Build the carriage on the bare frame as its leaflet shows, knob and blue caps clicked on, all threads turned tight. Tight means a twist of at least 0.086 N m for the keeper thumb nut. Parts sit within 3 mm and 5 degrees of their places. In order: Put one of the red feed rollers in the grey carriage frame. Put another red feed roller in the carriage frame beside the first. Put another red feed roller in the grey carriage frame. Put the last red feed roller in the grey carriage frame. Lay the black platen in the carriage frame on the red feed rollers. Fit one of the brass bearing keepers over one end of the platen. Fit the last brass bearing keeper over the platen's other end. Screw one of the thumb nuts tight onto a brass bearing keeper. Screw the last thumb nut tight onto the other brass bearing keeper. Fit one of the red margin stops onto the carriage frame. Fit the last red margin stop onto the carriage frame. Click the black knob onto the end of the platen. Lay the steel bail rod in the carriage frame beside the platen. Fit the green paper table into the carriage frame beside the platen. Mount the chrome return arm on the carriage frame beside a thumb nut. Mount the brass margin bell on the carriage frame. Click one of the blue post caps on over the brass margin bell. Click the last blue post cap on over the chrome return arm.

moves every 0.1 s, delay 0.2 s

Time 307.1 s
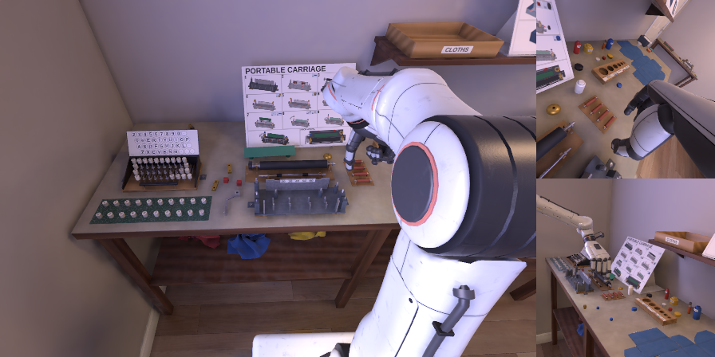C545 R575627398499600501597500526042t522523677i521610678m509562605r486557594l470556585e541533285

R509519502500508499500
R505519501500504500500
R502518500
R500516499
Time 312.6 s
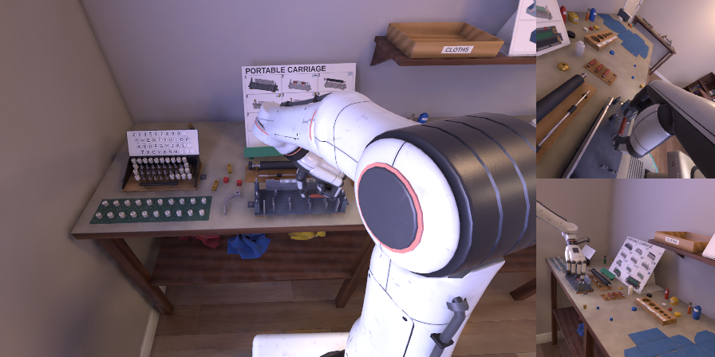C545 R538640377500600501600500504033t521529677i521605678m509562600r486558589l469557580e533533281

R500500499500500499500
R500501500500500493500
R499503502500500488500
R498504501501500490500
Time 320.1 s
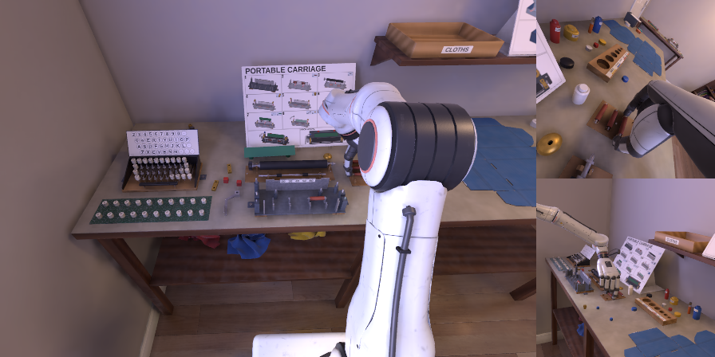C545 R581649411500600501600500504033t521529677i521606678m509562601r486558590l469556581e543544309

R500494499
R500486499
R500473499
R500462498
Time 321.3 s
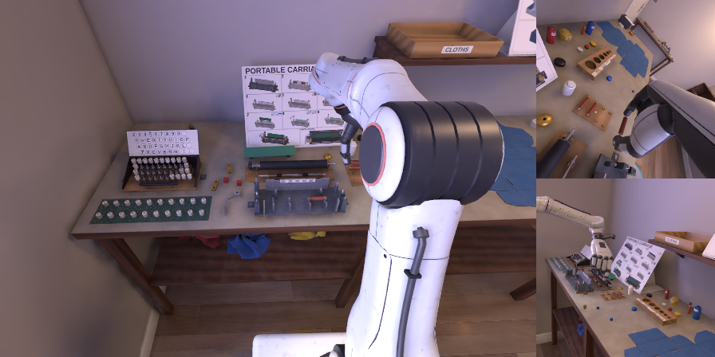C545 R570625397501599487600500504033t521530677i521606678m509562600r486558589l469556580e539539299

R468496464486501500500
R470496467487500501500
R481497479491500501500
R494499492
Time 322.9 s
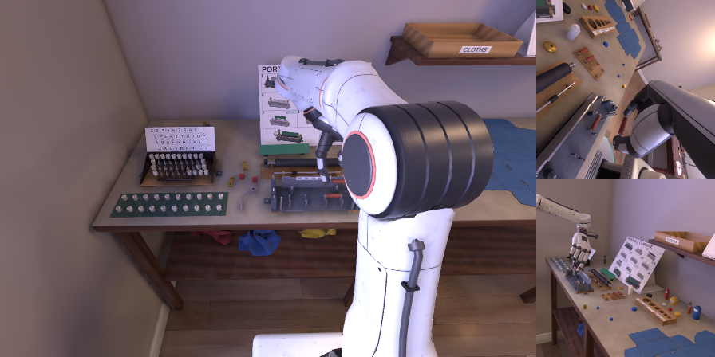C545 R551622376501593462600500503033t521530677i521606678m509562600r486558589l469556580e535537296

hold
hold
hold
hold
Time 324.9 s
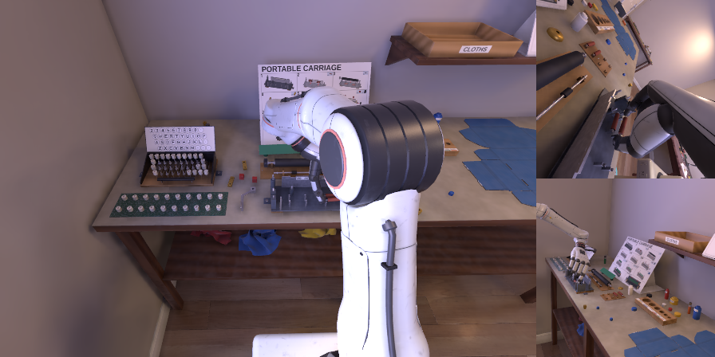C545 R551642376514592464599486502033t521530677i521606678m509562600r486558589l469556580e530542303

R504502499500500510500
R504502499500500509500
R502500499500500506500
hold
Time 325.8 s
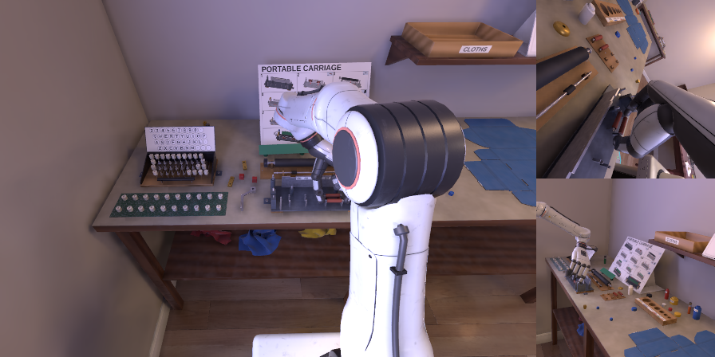C545 R550643376500593464600500502033t521530676i521606678m509562600r486558589l469556580e533540301

R501497500t500499500i500502500
R500491502t500498500i500502500
R500484504t500497500i500503500
R500480505t500496500i500501500m500500502r500500502l500500501
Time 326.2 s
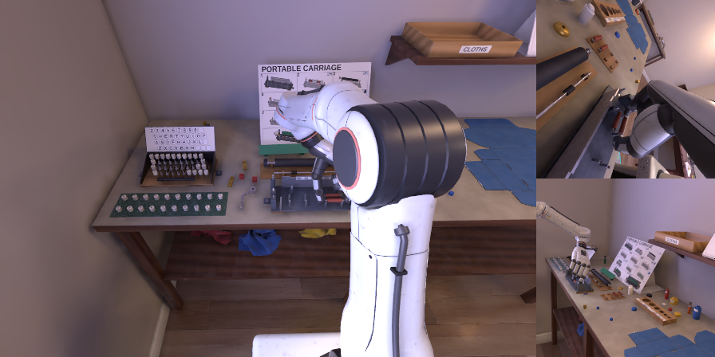C545 R551643376500593464600500502035t521529677i521608678m509562600r486558589l469556580e533540301

R501481505m500500503r500500503l500500502
R501489503m500500504l500500502
Rm500500503r500500503l501500502
Rt500499500i500499500m500500502l501500502
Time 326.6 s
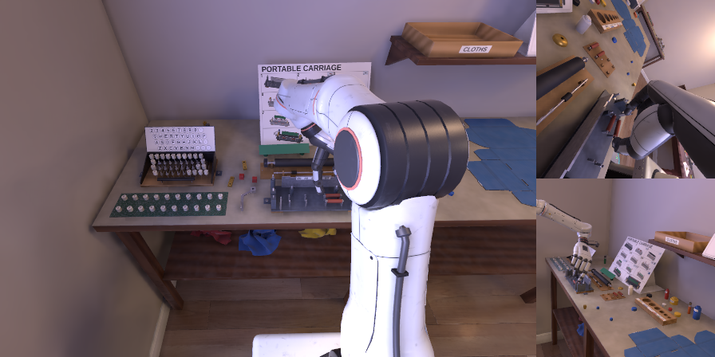C545 R551635379500593464600500502039t521525677i521609678m509562602r486557591l469556582e533540300

hold
R501500498t500499500i501500500m500500501l500499501
R502505496500498502500t500499500
R503510493500496504500
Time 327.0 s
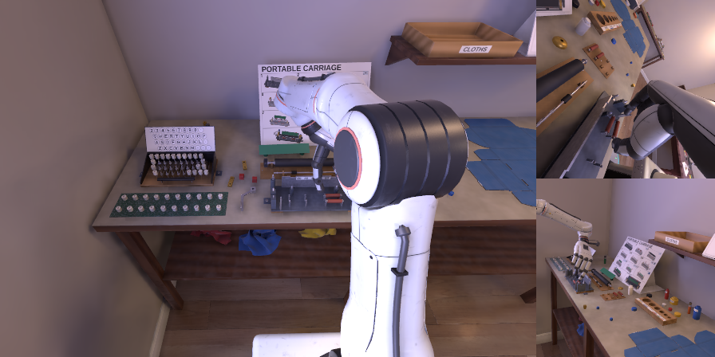C545 R551635379500593464600500502040t521524677i521609678m509561605r486557593l470556584e533540301

R503512492500496503500
R501511493501497502500i499500500
R500510495
R501509496
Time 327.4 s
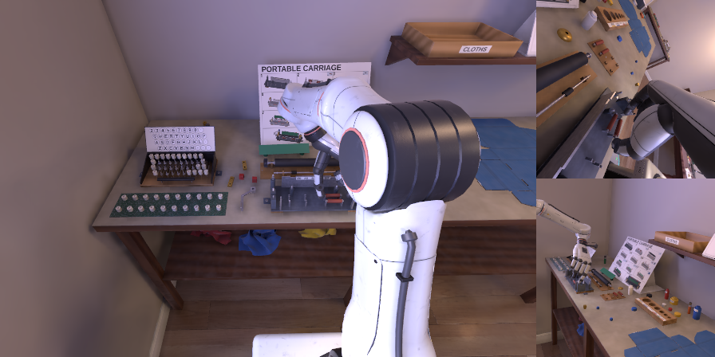C545 R551639377499593463600504507040t521524677i522609678m509561605r486557594l469555584e534539299

R501507497
R501505497
hold
hold
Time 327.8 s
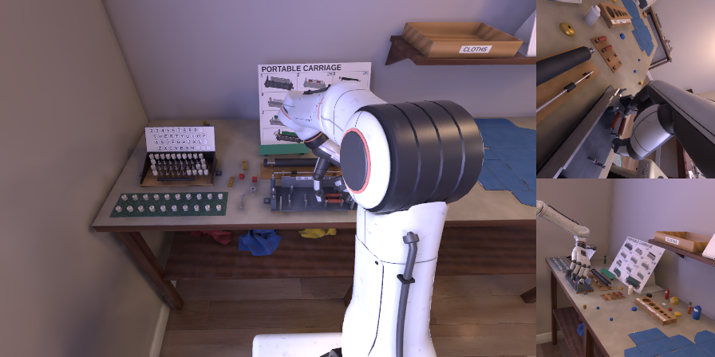C545 R551643376498593464600505508040t521524677i521609678m509561605r486557594l469555584e534539298

hold
Rt500506500i500494500
hold
Rt500506500i500494500
Rt500501500i500498500
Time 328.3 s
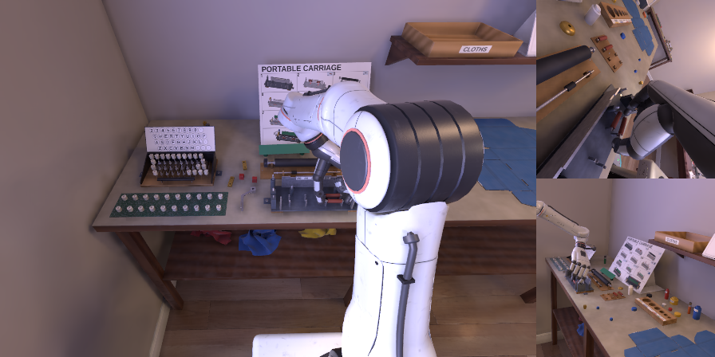C545 R551644375498593464600505508036t521526677i521606678m509561605r486557594l469555584e534539298

Rt500502499i500497499m500500498r500500498l501501499
Rm500500497r500500497l501501497
R500500499t500504499i500496499m500500496r500500496
Rl500500498
hold
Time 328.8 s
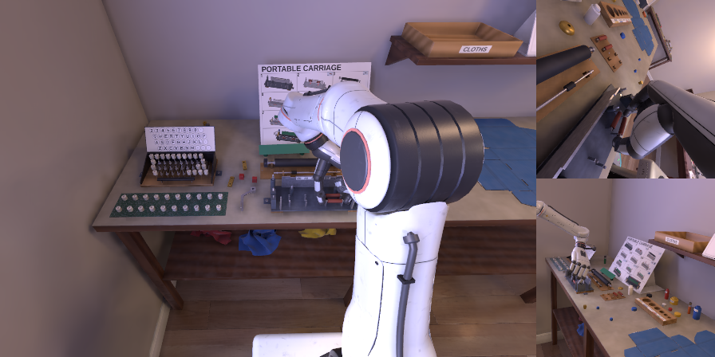C545 R551644375498593464600505508034t521527676i521604678m509561603r486557592l470556583e534539298

hold
R501499500500502501500
R502499500500504501500
R502499501500505500500m500501499r499501499l500500499
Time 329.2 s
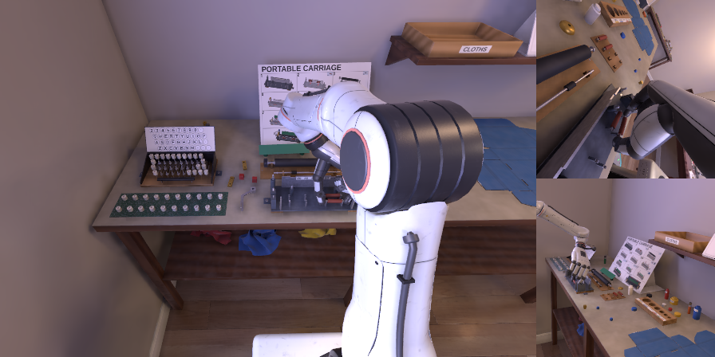C545 R551644375498593464600505508034t521528676i521604678m509561601r486557589l470556581e534539298

R501499501500505499500
R500500500500504496500
R499500499500502494500
R499500499500500494500
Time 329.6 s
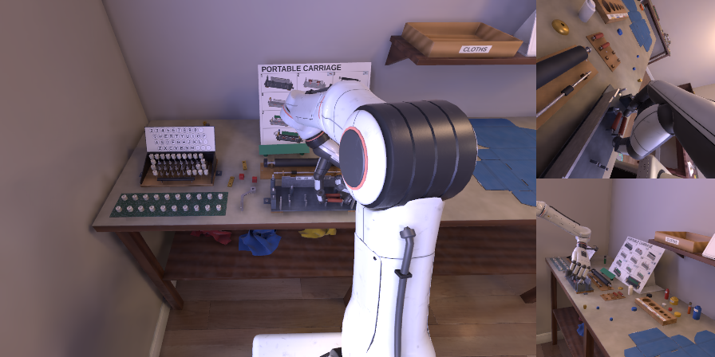C545 R552644376496593464600504500034t521527676i521603678m509562600r486558589l469556580e534540301

R499501499501499495500
hold
R500500499500500499500
hold
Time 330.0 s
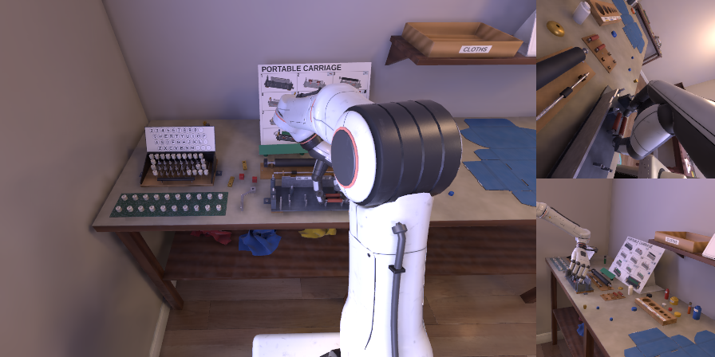C545 R551644376503593465600496499034t521527676i521603678m509562600r486558589l469556580e533541302

hold
Rt500502500i500498500
R501498499t501500500i500499500
Rt500499500i500501500
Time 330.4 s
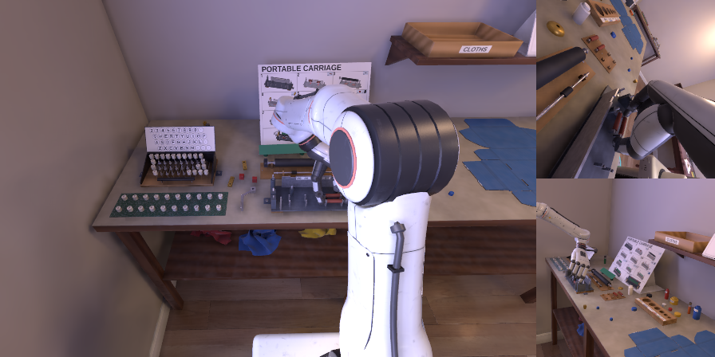C545 R551644376504593465600495499034t521527676i521603678m509562600r486558589l469556580e532541302

Rt500498500i500502500
Rt500498500i500503500
Rt500498500
Rt500499500i500502500m500500502r500500502l500500502
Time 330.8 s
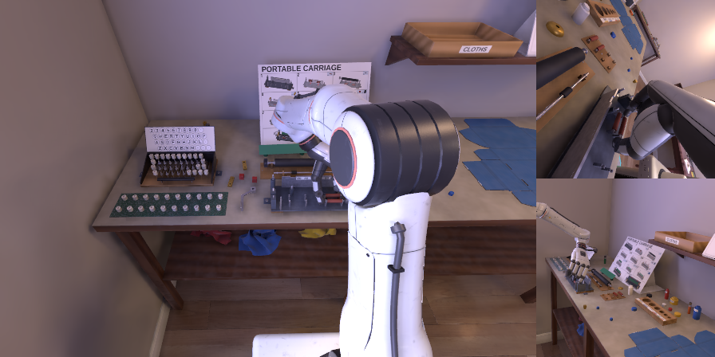C545 R551644376504593465600496499036t521526676i521605678m509562600r486558589l469556580e532541302

Ri500502500m500500503r500500503
hold
hold
R500495501i500502500
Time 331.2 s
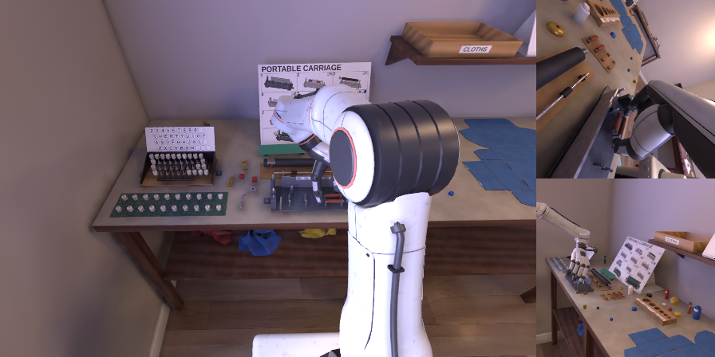C545 R551644376504593465600496499039t521524676i521607678m509562602r486558590l469556582e533541302

R500487503
R501481505i500502500
R501480505m500500501r500499501l501500501
R500484504i500499500m500500502r500499502
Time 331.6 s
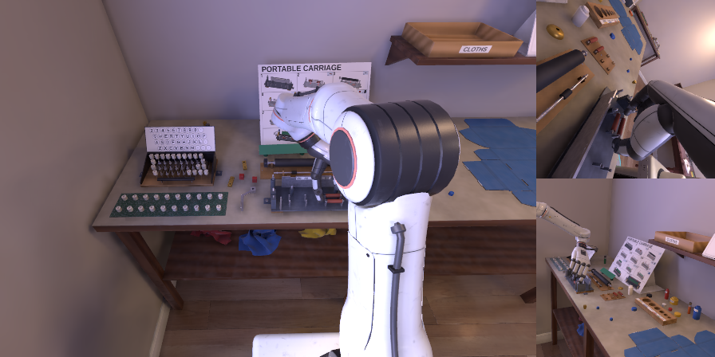C545 R551641377504593465600495499040t521524676i521609678m509562603r486558591l469556582e533540301

R500493502i500499500l501500502
hold
R501500499m500500501
hold
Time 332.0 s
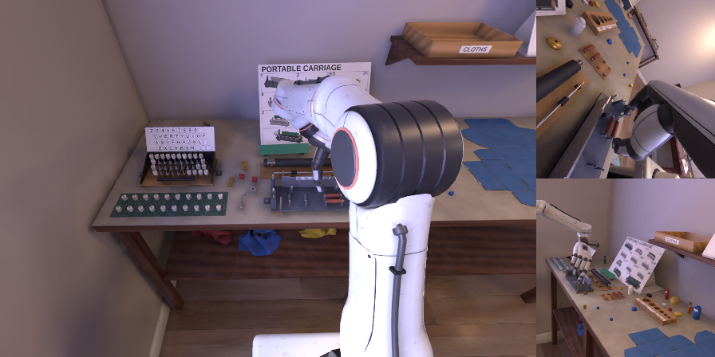C545 R551636379504593465600496499040t521524676i521608678m509562605r486557593l470556584e533540301

hold
R509484506502500500500t500498500i500502500
R519472515505499500500
R529476525507499501500
R536491531509499502500
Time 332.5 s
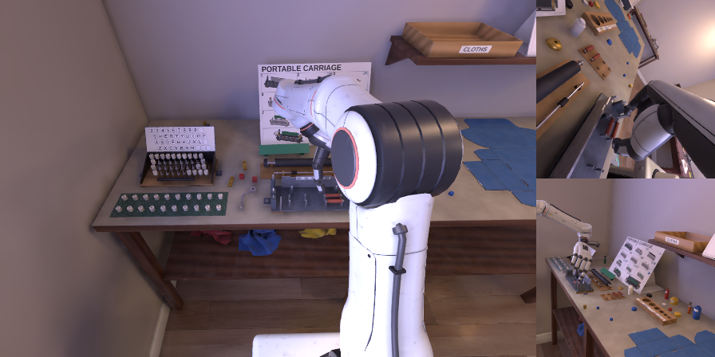C545 R553633380504594465600495499040t521524676i521609678m509562605r486557593l470556584e533540301

R540498535510499501500
R539499534510499501500
R539499534511499501500
R540499535512499501500
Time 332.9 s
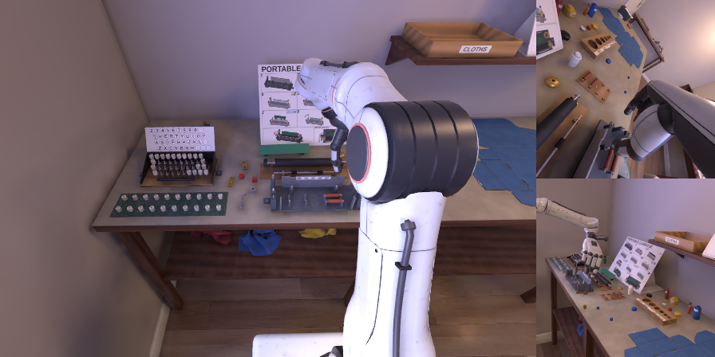C545 R567627394503597477600497501042t521523676i521610678m509562605r486557593l470556584e538541303

R540499534512499501500
R538502533511499500500
R531512527509500500500
R522523520507500500500
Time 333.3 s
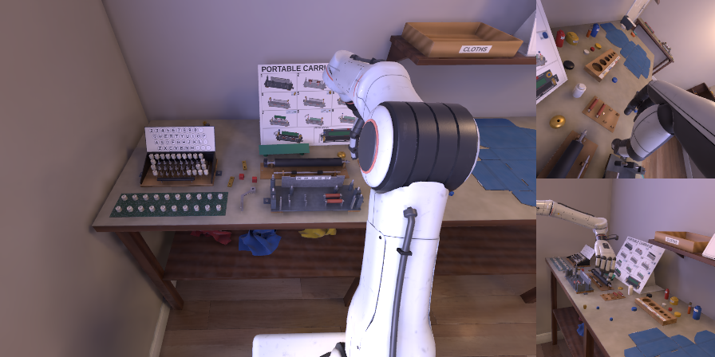C545 R584627410500600491600500502042t521523676i521610678m509562605r486557593l470556584e543544309

R513530511505499500500
R505530503
R500519500502500499500
hold
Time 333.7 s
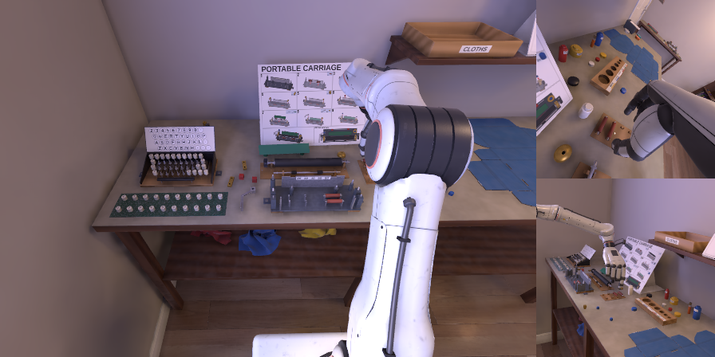C545 R594636420499600500600501502042t521523676i521610678m509562605r486557593l470556584e547549314

hold
hold
R499511499
R499521499
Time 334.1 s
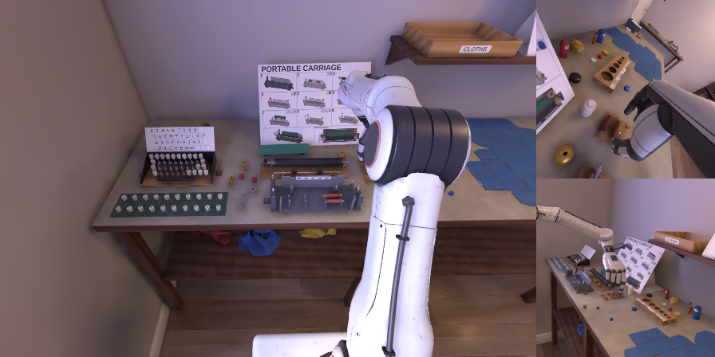C545 R594641420500600501600500502042t521523676i521610678m509562605r486557593l470556584e547549315

R499521499
R500512500
R500505499
hold
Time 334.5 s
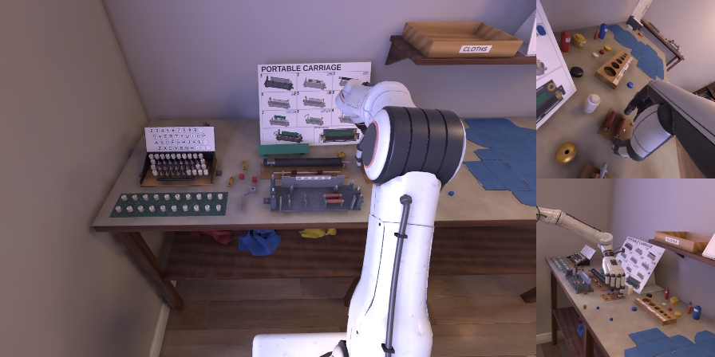C545 R594648420500600501600500503042t521523676i521610678m509562605r486557593l470556584e548551317

hold
Rt500504500i500497500
Rt500506500i500495500
hold
Rt500505500i500495500
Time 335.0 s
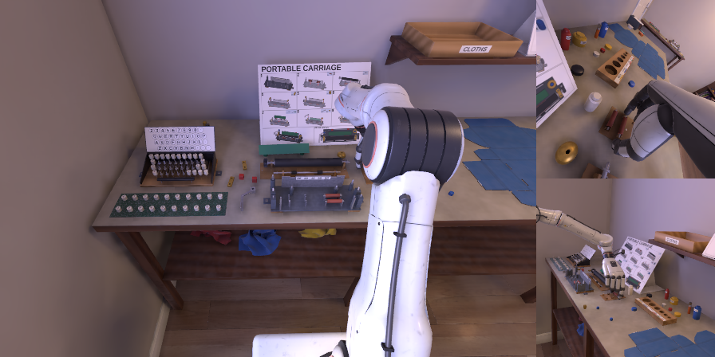C545 R594649420500600501600500502042t521523676i521610678m509562605r486557593l470556584e548551317

R500500499t500504500i500495500
Rt500499500i500499500
Rt501501500i500498500m500500499r500500499l501500499
Rm500500497r500501497l501500498
Rt500503500i500497500m500500496l500500497
Rm500500496r500501497
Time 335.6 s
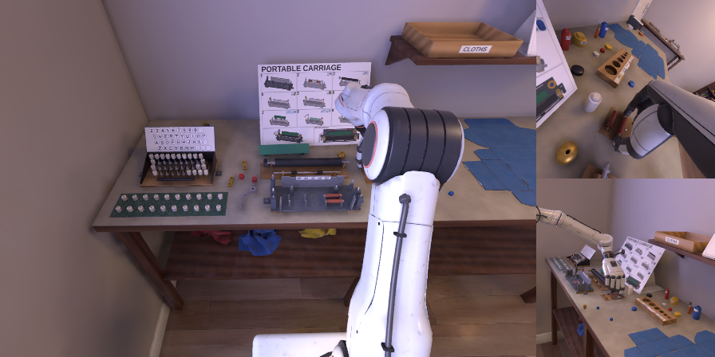C545 R594649420500600501600500502035t521528676i521605678m509562605r486557593l470556584e548551317

hold
hold
R500493499
R500484499
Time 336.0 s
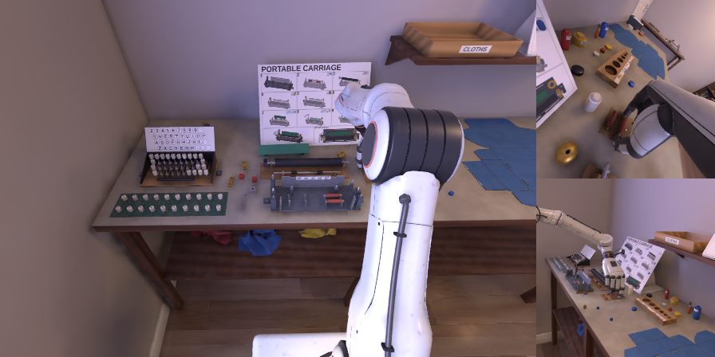C545 R594649420500600501600500503034t521528677i521605678m509562600r486558590l469556581e548551317

R500470499
R498461497
R490458493t500503499i500497499r500500499l501500499
R480465488
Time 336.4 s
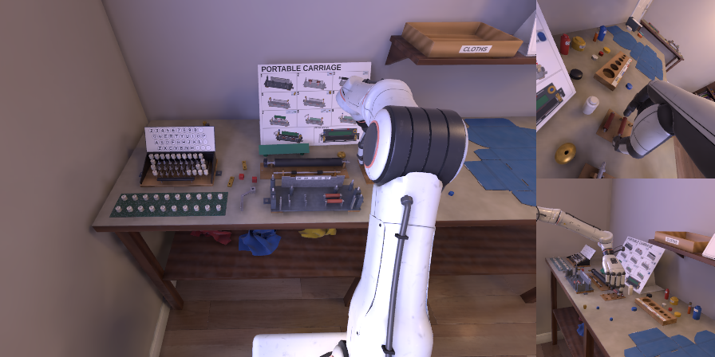C545 R594643420500600501600500503034t521528677i521605678m509562600r486558590l469556581e547549315

R469479482
R460491476
R455498473
R455500473
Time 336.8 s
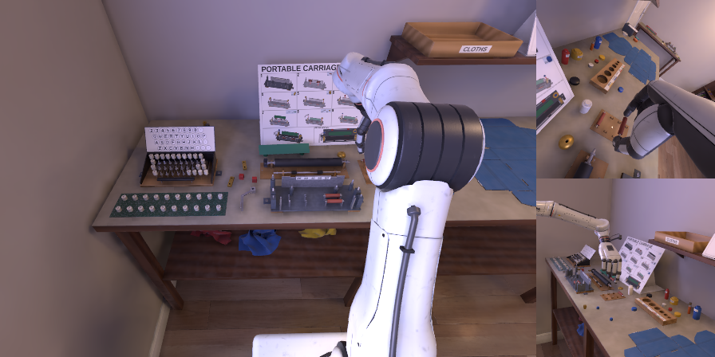C545 R583628414500600502600500503034t521528676i521605678m509562600r486558589l470556580e542542305

R456501474
R455501473
R455500473
R455500473
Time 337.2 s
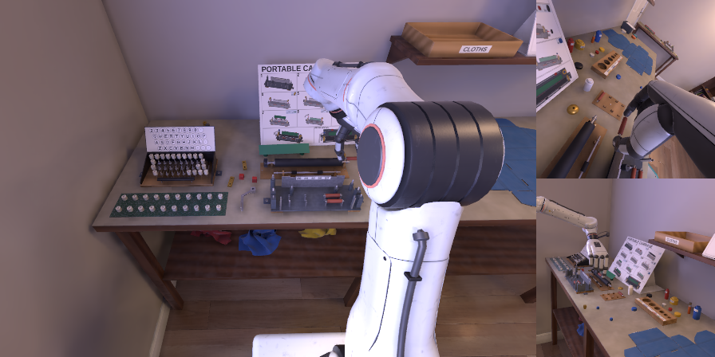C545 R566628404501600502600499503034t521528676i521605678m509562600r486558589l470556580e538538297

R456500474
R455500474
R455500473
R457502474
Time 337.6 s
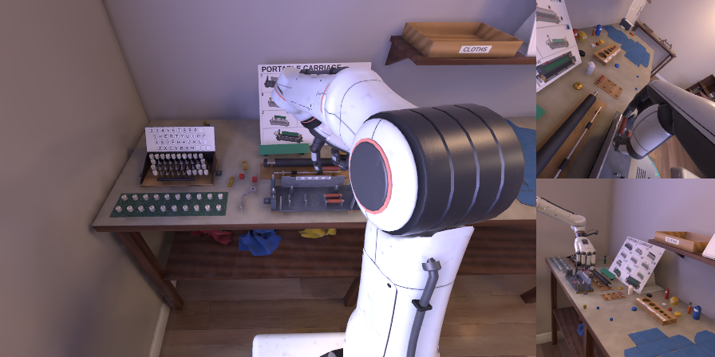C545 R547628393501600502600499503034t521528676i521605678m509562600r486558589l470556580e534535289

R463511478
R472520483
R483527489
R493528495
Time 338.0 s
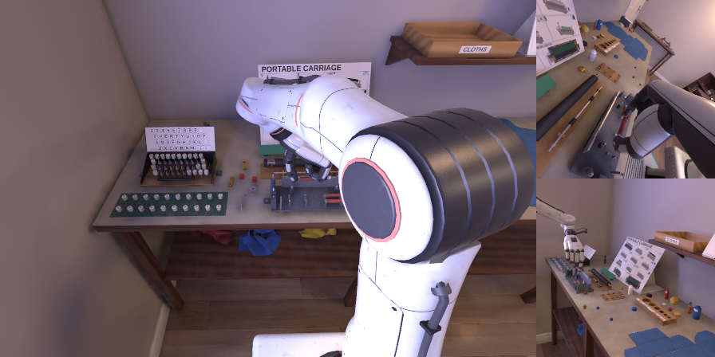C545 R528630383501600502600499502034t521528676i521605678m509562600r486558589l470556580e531534284

R499518499
hold
R501499499
hold
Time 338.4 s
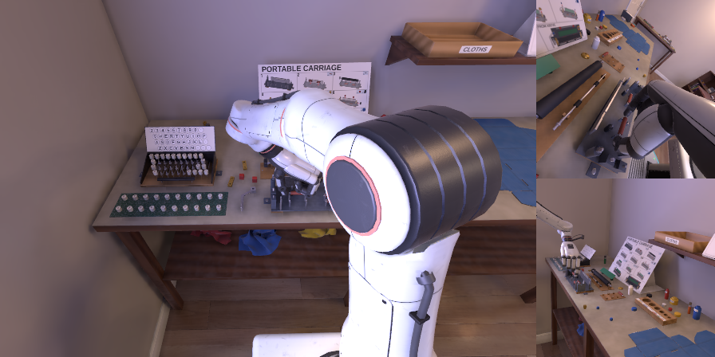C545 R523640380500600501600500502034t521528676i521605678m509562600r486558589l470556580e528535287

R501500499500499501500
R502500500500499507500
R503501500500500512500
R503502500500500511500
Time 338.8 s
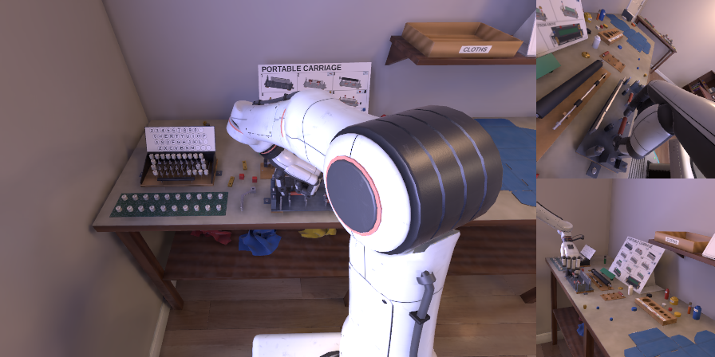C545 R523641380498600501600502503034t521528676i521605678m509562600r486558589l470556580e530534286

R502503499500500506500
R503502499
R504500499
R502500499500500496500
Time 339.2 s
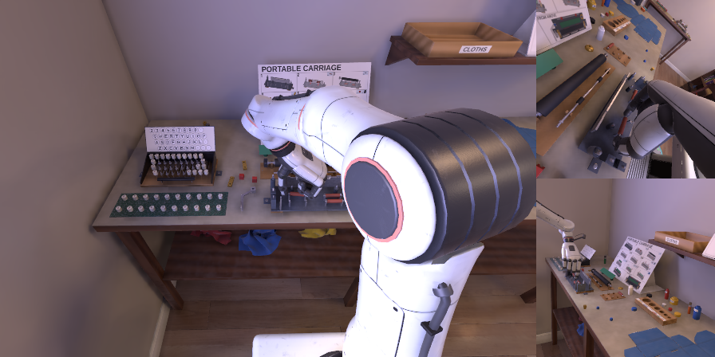C545 R523642380486599501599514503034t521528676i521605678m509562600r486558589l470556580e532534284

R499501499500500492500
R498503500501500491500
R498503500501500491500
R499502499500500494500i501498500
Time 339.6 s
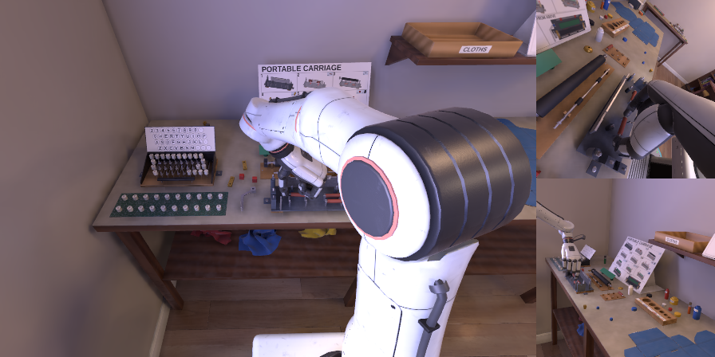C545 R524643380493600501600507503034t521528676i521604678m509562600r486558589l470556580e530534286

hold
hold
hold
hold
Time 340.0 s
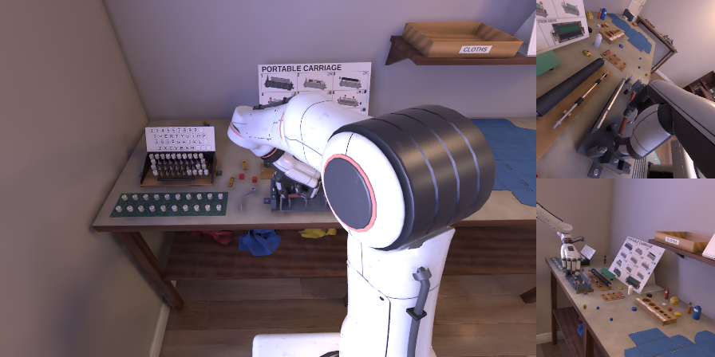C545 R524643380500600501600500503034t521528676i522604678m509562600r486558589l470556580e528535288

R502500499
hold
hold
hold
R502500500t500502500i500499500
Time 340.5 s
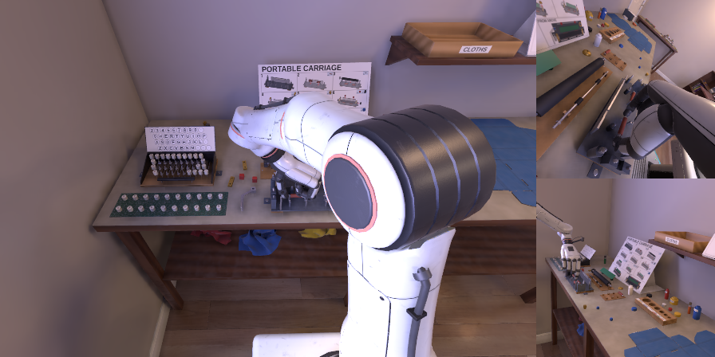C545 R524644380500600501600500503034t521528676i522604678m509562600r486558589l470556580e528535288

R502501500t500501500i499500500
R501501499t500499500i500501500
R501499499t500499500i500502500
R501493499t500498500i500503500
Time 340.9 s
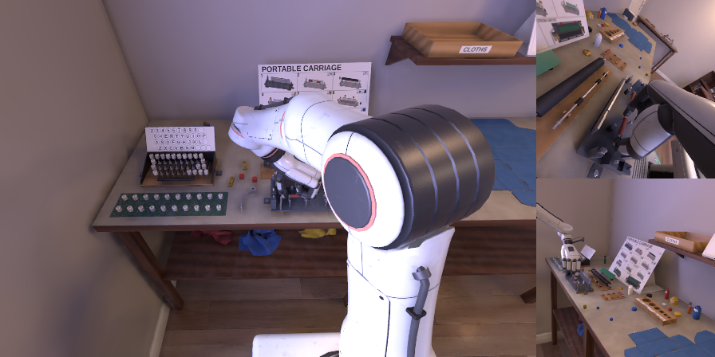C545 R524644380500600501600500503036t521526676i521604678m509562600r486558589l470556580e528535288

R501487499i500502500
R501484499
R500484499i500501500m500500501r500500501l500500501
R500490499m500500503r500500503l500500502
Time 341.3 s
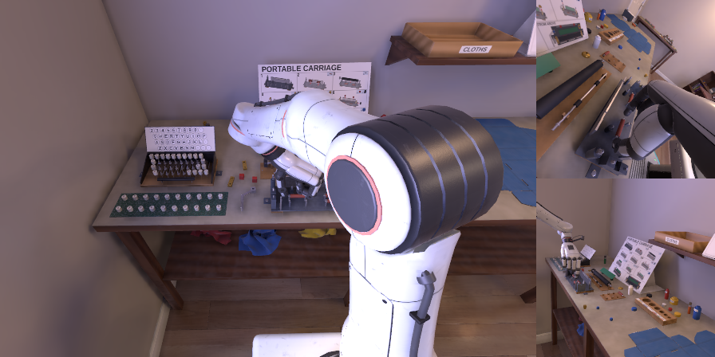C545 R524641380500600501600500503039t521525676i522607678m509562600r486558589l470556580e529535287

Ri500502500m500500504l500500503
R501500500r500500503
Rm500500502l501500502
R502497500t501498500i500502500r500499502
